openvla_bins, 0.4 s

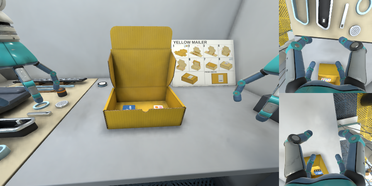R 292 33 221, -1 88 48, -83 26 -48, 88, tips 0 -51 123, 51 0 123, 0 51 123, -50 0 123. L -298 -1 271, 1 88 48, -81 -27 51, 91, tips 0 52 123, 52 0 123, 0 -52 123, -52 0 123. Base. Head 0 29. Camera 1085, 0 -88 -48

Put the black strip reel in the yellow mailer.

128 128 129 128 128 128 179 128 128 128 128 128 128 128 128 128 128 128 128 128 128 129 128 128 128 183 128 128 128 128 128 128 128 128 128 128 128 128 129 131 110 128 128
